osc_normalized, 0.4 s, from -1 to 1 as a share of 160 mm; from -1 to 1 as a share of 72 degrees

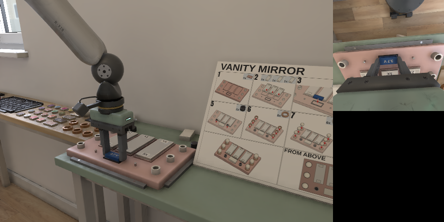R 426 216 759, 0 0 -100, -77 64 0, 49. Base. Camera 489 -390 1061, 12 95 -30, 99 -13 -1

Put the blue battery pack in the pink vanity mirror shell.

[0.000, 0.000, 0.000, 0.000, 0.000, 0.000, -0.16, 0.000, 0.000, 0.000]
